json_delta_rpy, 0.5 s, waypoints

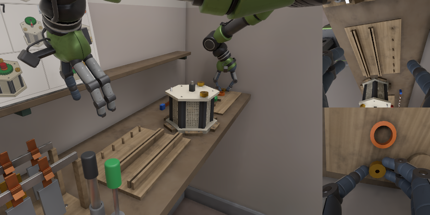R 476 -375 27, 4 -4 -100, 92 40 3, 21, tips 0 -20 146, 12 18 147, -12 19 147. L 474 401 202, -3 -21 -98, 99 -14 0, 99, tips 0 59 146, 12 -58 147, -12 -57 147. Base. Camera 102 666 351, 55 -75 -36, -81 -58 -3

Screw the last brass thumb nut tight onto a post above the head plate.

{"right": {"position": {"x": 3.5, "y": 38.0, "z": 46.5}, "rotation": {"roll": 0.1, "pitch": 0.1, "yaw": 20.8}, "grip": 0.03, "thumb": {"thumb_x": 0.0, "thumb_y": 8.2, "thumb_z": -2.0}, "index": {"index_x": 0.0, "index_y": -2.5, "index_z": -1.8}, "middle": {"middle_x": 0.0, "middle_y": -6.0, "middle_z": -2.0}}, "left": {"position": {"x": 0.3, "y": -0.2, "z": -0.1}, "thumb": {"thumb_x": 0.0, "thumb_y": 0.2, "thumb_z": 0.0}, "index": {"index_x": 0.0, "index_y": -0.3, "index_z": 0.0}, "middle": {"middle_x": 0.0, "middle_y": -0.2, "middle_z": -0.1}}, "base": {"forward": 0.0, "left": 0.1, "turn_left": 0.0}}
